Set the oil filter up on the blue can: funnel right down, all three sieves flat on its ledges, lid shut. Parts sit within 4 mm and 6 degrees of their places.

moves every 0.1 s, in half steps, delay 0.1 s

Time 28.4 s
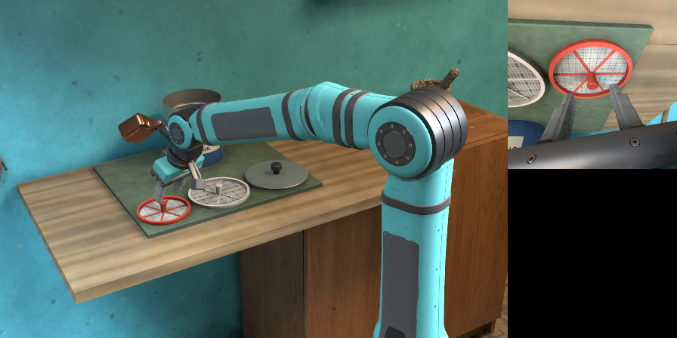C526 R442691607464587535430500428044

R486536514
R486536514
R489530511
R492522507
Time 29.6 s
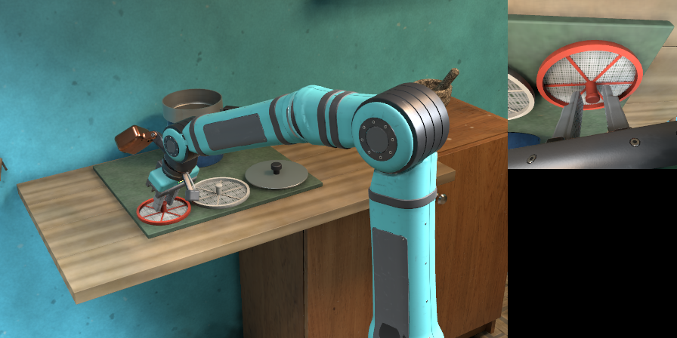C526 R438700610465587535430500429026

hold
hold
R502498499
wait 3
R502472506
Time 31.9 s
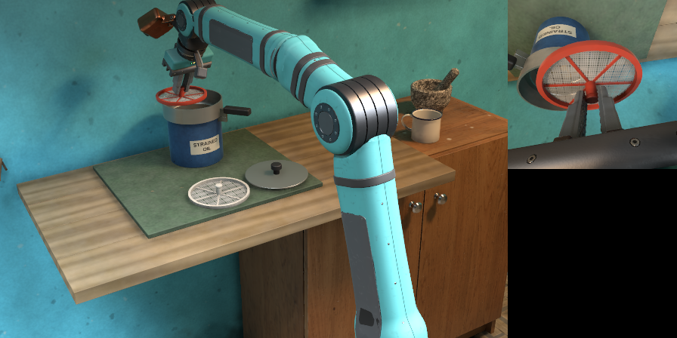C526 R449647666471587540418499443016

R523520601502506499500
R519530576502504499500
R512530553
R509520529
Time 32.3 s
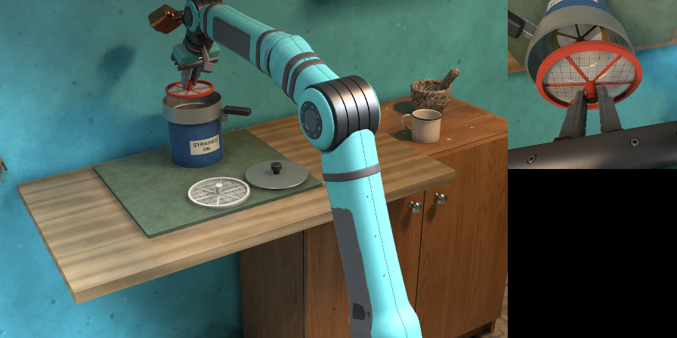C526 R452651683473587541416500446016

hold
hold
hold
R500512500
R500528500
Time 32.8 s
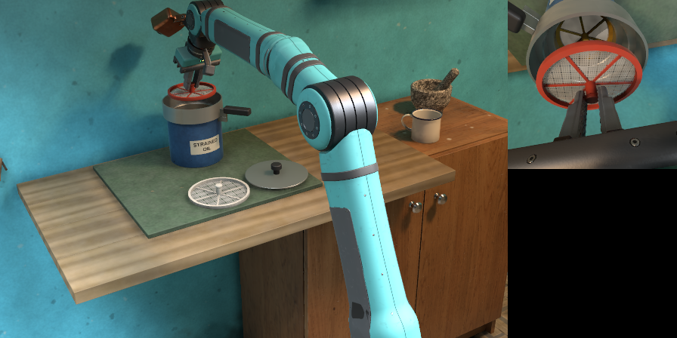C526 R453653686473587542416500446016

R500546500
R501554497
R503554497
R503546497
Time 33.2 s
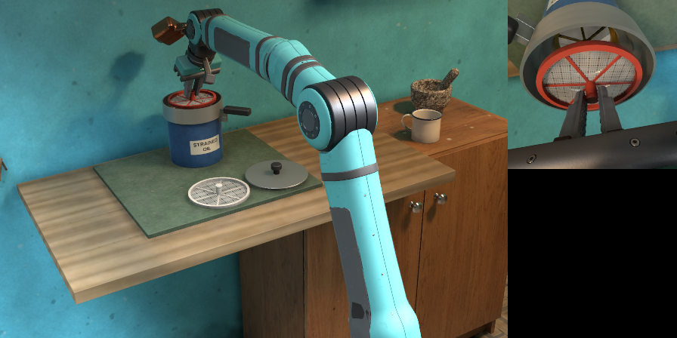C526 R452661686473587542416500446016

R504538499
R504532499
R502530499
R501530497
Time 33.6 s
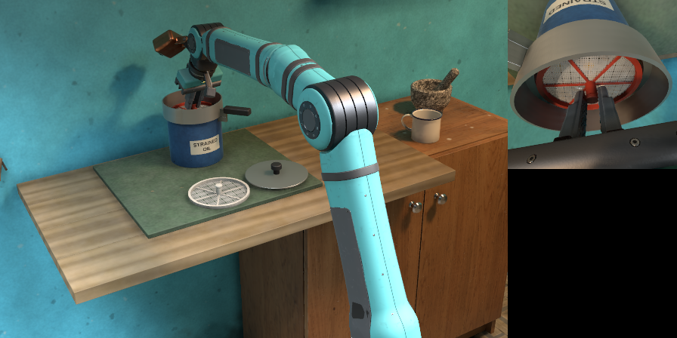C526 R452668686473587542416500446016

R501528497
R501522497
hold
R504504499
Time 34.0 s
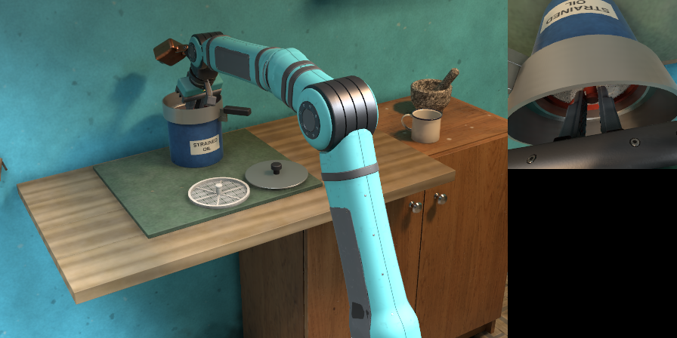C526 R452673686473587542416500446016

hold
hold
hold
R502498499501502502528
hold
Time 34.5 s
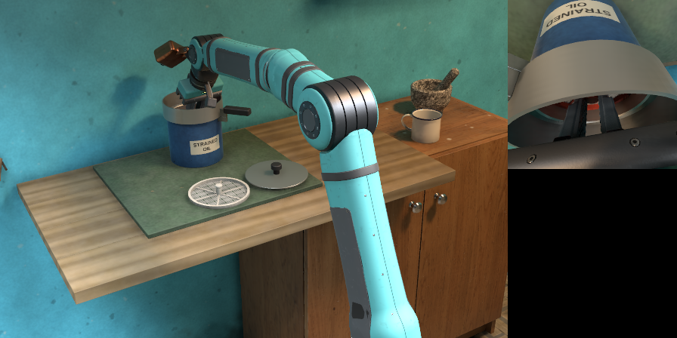C526 R452674686473587542416500446016

hold
R501496497500500500500
hold
hold
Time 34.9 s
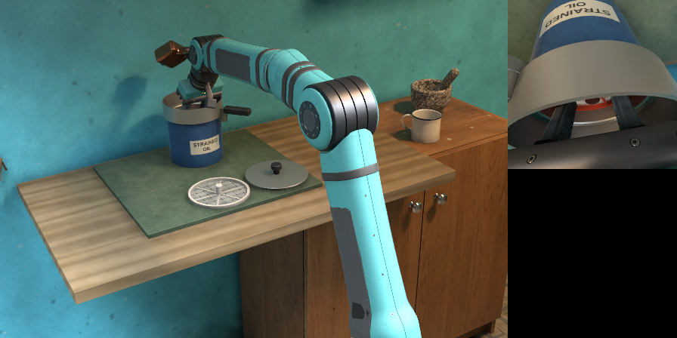C526 R452674686473587542416500446044

hold
R508476488
R516452476
R528418461
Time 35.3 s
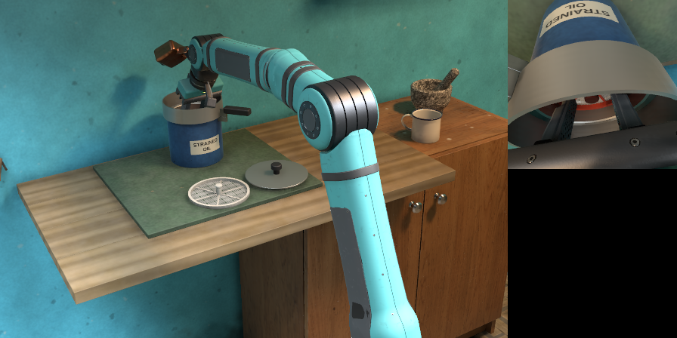C526 R453673685473587542416500446044

R534400450503500501500
R539400435505500502500
R540414422506500504500
R544444405509500505500
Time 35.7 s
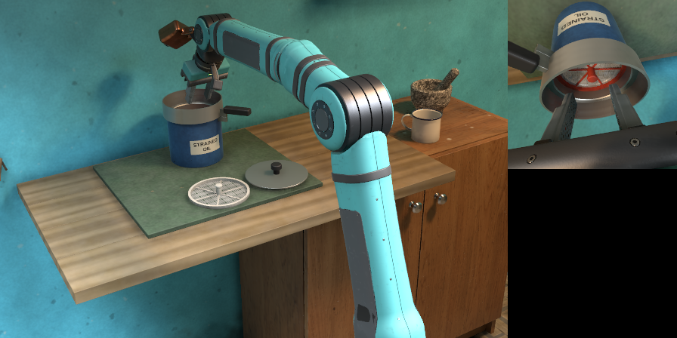C526 R458657677472586544416500446044

R544474394509500507500
R544510388511500506500
R539536388512500508500
R534560392512500508500
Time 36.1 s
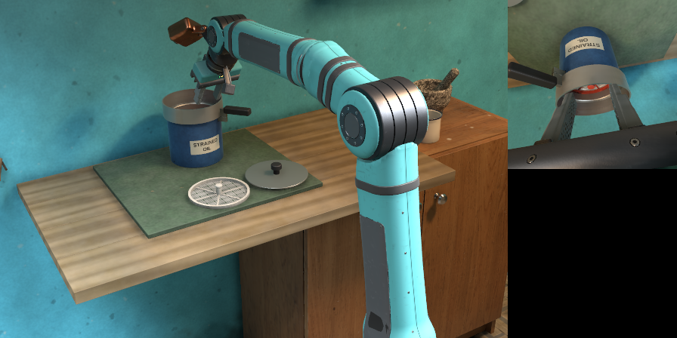C526 R465654659469582549416500446044

R532572397512500508500
R528582403512500508500
R526588408512500508500
R522594414511500506500
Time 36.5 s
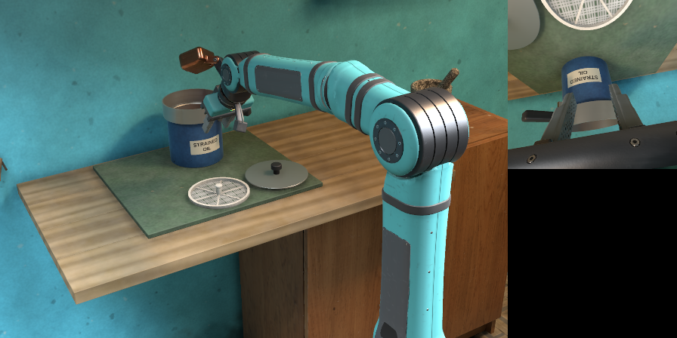C526 R471667641465576555416500446044

R520596419511500506500
R516592431509500505500
R509584442506500504500
R504568462503500503500
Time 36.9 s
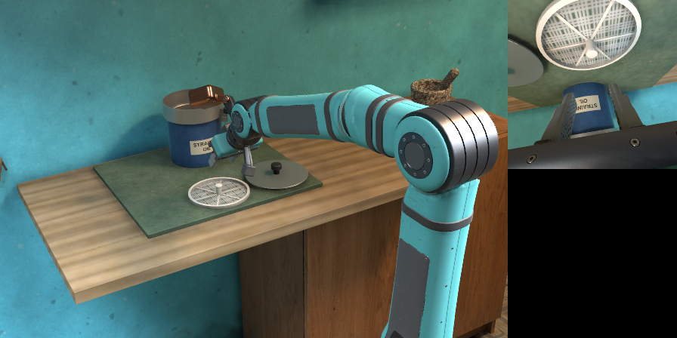C526 R474683628462571560416500446044

R500554478
R501532491
R500514496500500500500
hold
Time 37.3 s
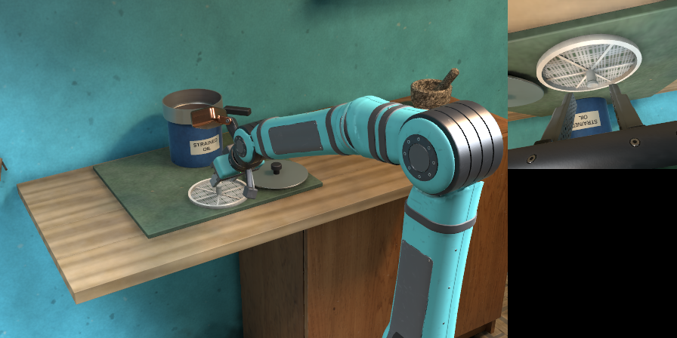C526 R474692625461570560416500446044

hold
hold
R495508509
R488520518
R482528526
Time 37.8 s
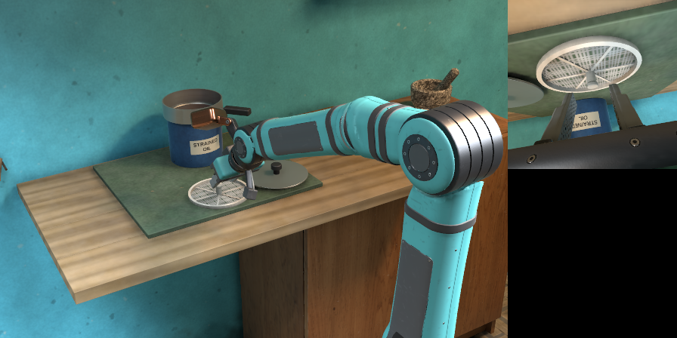C526 R474693625461570561416500446044

R482528526
R487522520
R491518514
hold
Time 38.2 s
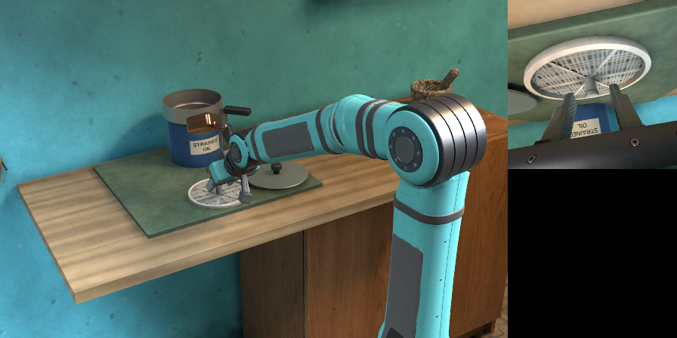C526 R470698630462570560416500446044

hold
hold
R502498499500500500482
hold
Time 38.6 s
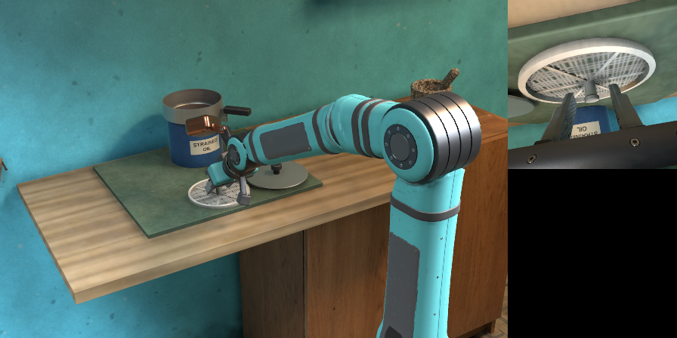C526 R470699631462570560416500446044

hold
hold
R501496497500500500474
hold
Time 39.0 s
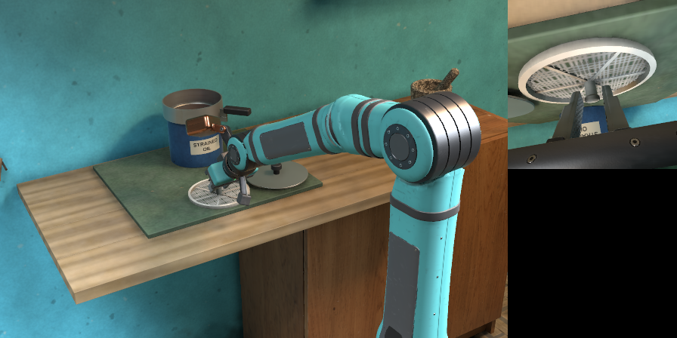C526 R470699631462570560416500446026

hold
hold
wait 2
R502474499
R500448500
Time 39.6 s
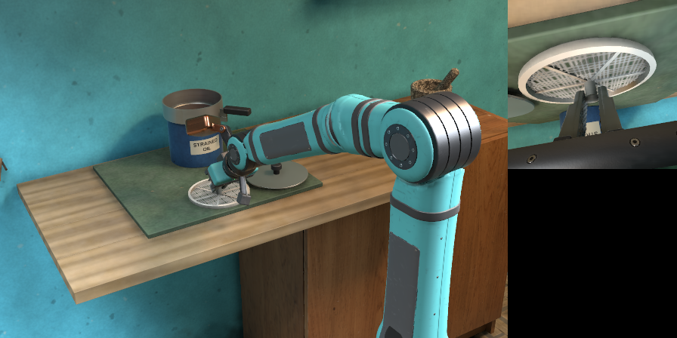C526 R470699631462570560416500446016

R500414500
R499390503
R498376512
R495370521503502501500
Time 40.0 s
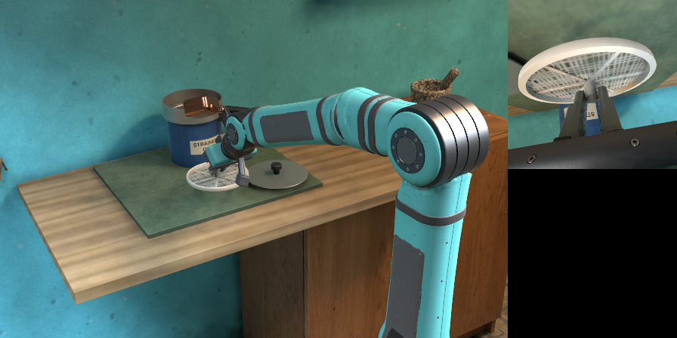C526 R470685631462570560416500446016

R490374534
R486380546500504500500
R481390561500504500500
R478398575
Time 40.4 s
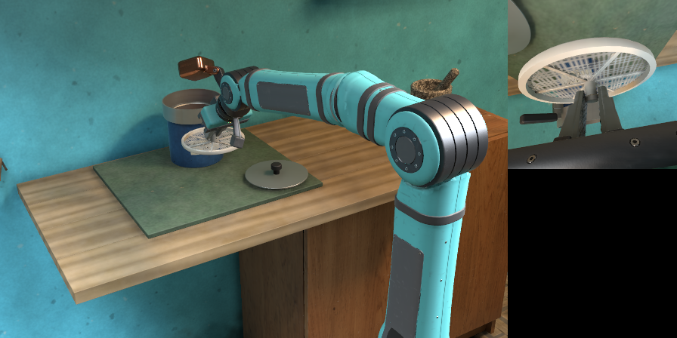C526 R468664637463570561415500448016

R473412590503504501500
R469428601503504501500
R466448610
R464464615502504499500
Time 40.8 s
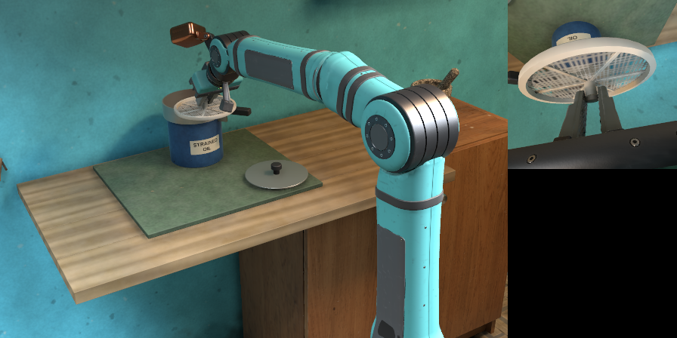C526 R463650653464570562414500450016

R466482619
R465498617501504502500
R469514605
R473522590
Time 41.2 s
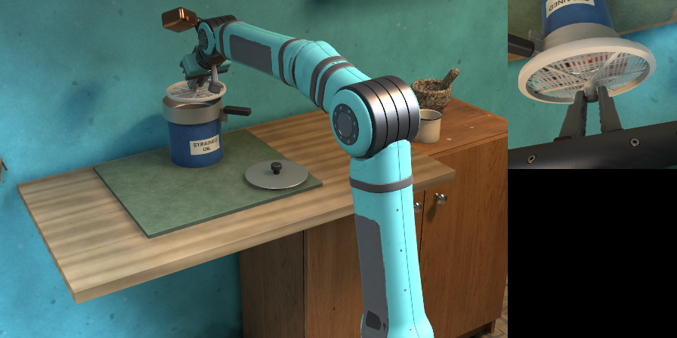C526 R456647674465570562413500451016

R481524566
R488522546502502499500
R495514526
hold
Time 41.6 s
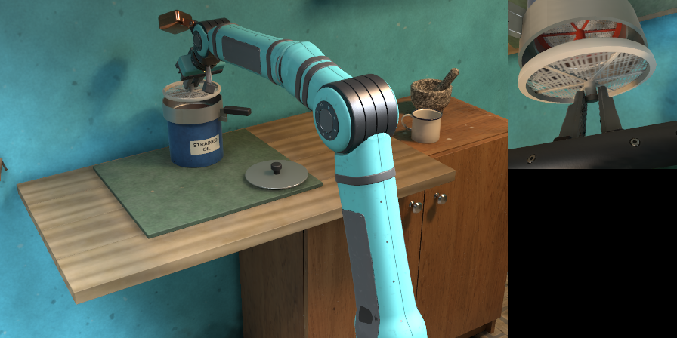C526 R452652686466570563412500452016

hold
hold
R501510497
R501522497
R501530497
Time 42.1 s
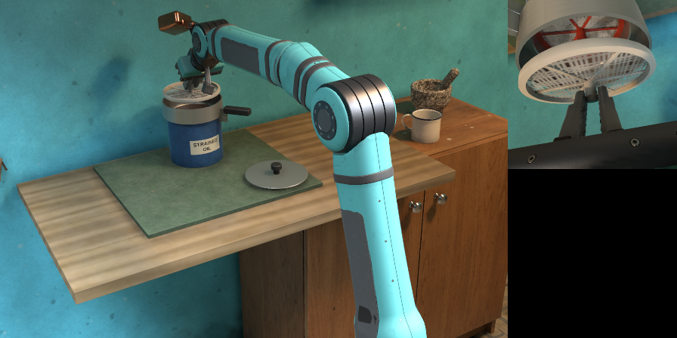C526 R452653686466570563412500452016

R504530499
R504530499
R504530499
R501530497
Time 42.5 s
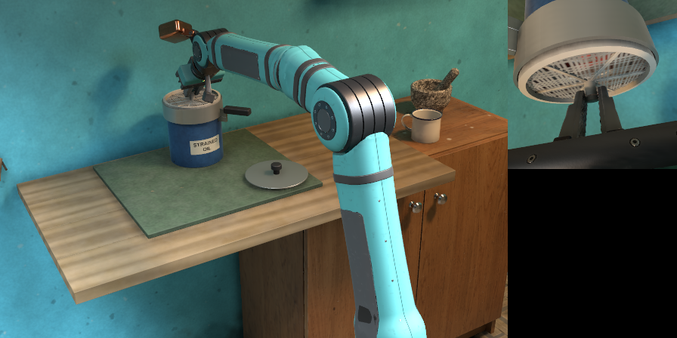C526 R452658687466570563412500452016

R501528497
R501526497
R503522497
R502514499
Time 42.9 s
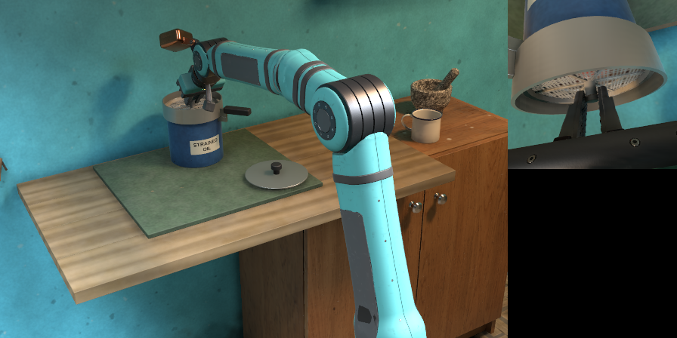C526 R452664686466570563412500452016

hold
hold
hold
hold
R504498499500500500538
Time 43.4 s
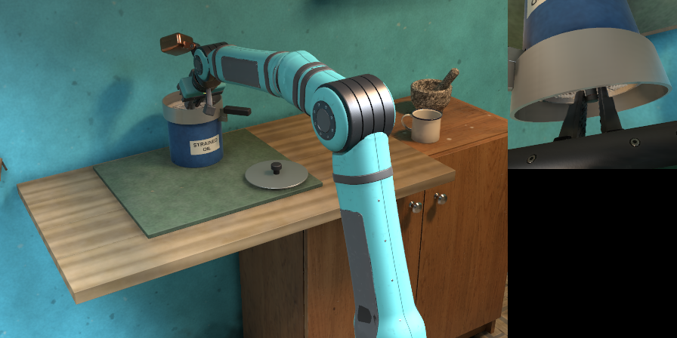C526 R452666686466570563412500452016

hold
hold
R501496497
hold
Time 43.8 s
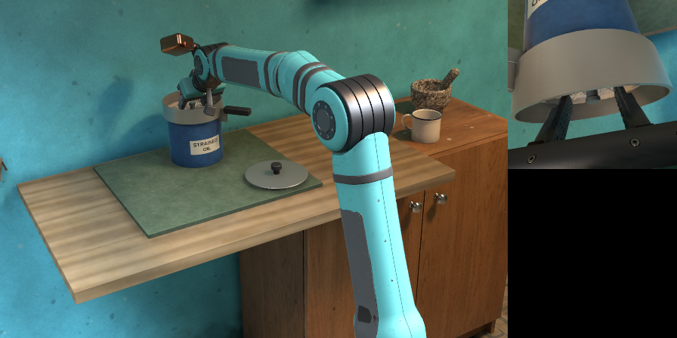C526 R452666686466570563412500452054

hold
hold
R510480483
R520462468
R531438447
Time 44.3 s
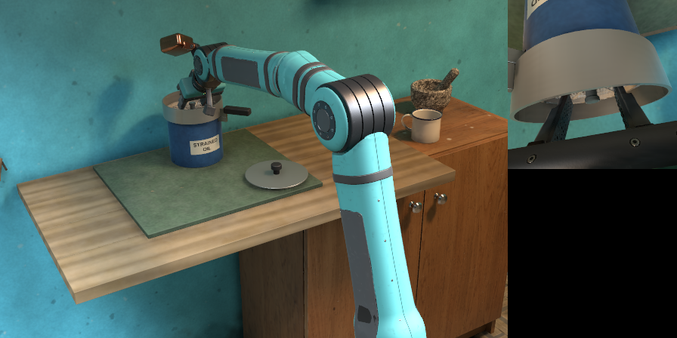C526 R452666686466570563412500452054

R538428433
R551434424
R563450421500502500500
R578478420
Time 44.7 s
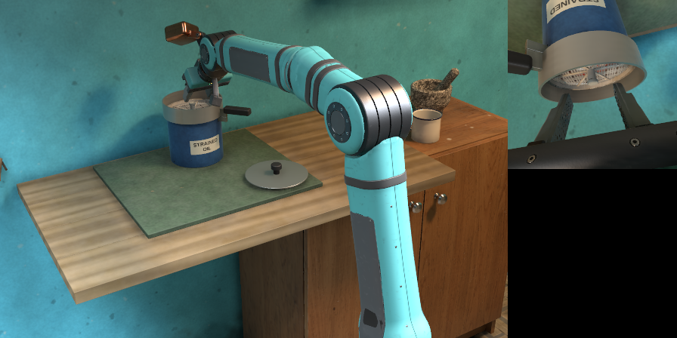C526 R458655676466570563412500452054

R589506421500504500500
R597530425
R597546431500504500500
R598558437500504500500
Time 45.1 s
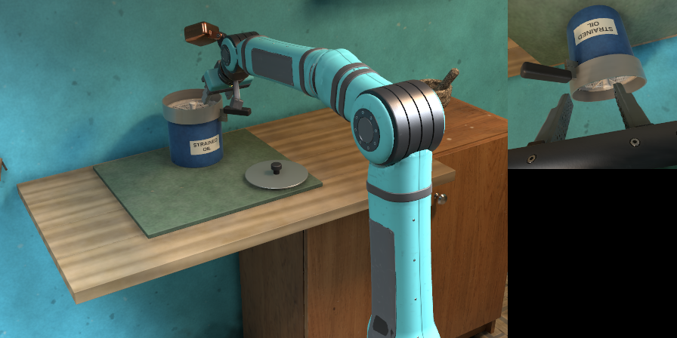C526 R472655663467569564411500454054

R595566441500506500500
R594572445
R591576449499504498500
R590580456497504499500
